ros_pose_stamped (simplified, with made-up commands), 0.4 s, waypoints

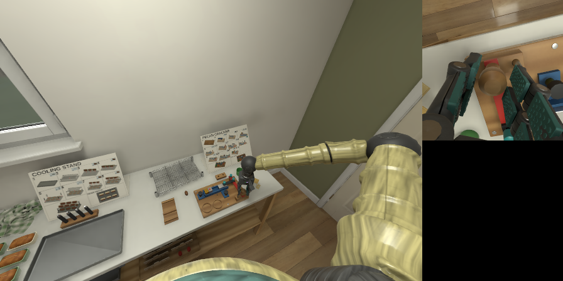R 565 -370 99, 0 0 -100, 40 92 0, 39. Base. Camera 133 -27 865, 77 -24 -60, -30 -95 0
pose: {position: {x: 0.5654, y: -0.3704, z: 0.0991}, orientation: {x: 0.205, y: 0.979, z: -0.002, w: 0.002}}
gripper: {position: 0.0388}
base: {forward: 0.0000, left: 0.0000, turn_left: 0.000}

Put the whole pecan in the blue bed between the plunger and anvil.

pose: {position: {x: 0.5689, y: -0.3615, z: 0.1365}, orientation: {x: 0.205, y: 0.979, z: 0.003, w: 0.004}}
gripper: {position: 0.0438}
base: {forward: -0.0001, left: 0.0000, turn_left: 0.000}
